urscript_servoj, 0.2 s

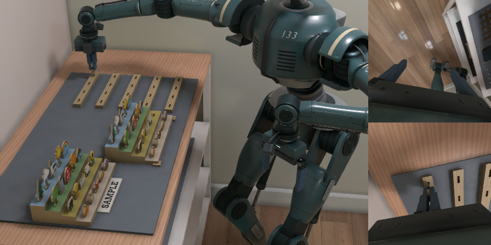R joints 59 80 -66 42 92 -82 98, 331 -734 64, 0 0 -100, -68 74 0, 4. L joints 80 69 -80 124 -93 92 -126, 369 282 130, 0 0 -100, 0 -100 0, 110. Torso joints 371. Base. Camera 1393 1149 1129, -53 -66 -53, -77 64 -2
servoj([1.0214, 1.4014, -1.1504, 0.7409, 1.5993, -1.4261, 1.7169]) # right
rq_move(245) # right
servoj([1.3935, 1.2129, -1.3960, 2.1581, -1.6174, 1.6122, -2.2018]) # left
rq_move(0) # left
set_torso([0.371])
set_base([0.000, 0.000, 0.0000])

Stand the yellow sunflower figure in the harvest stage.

servoj([1.0669, 1.5136, -1.1093, 0.9883, 1.5682, -1.5237, 1.6659]) # right
rq_move(255) # right
set_base([0.000, 0.000, -0.0001])
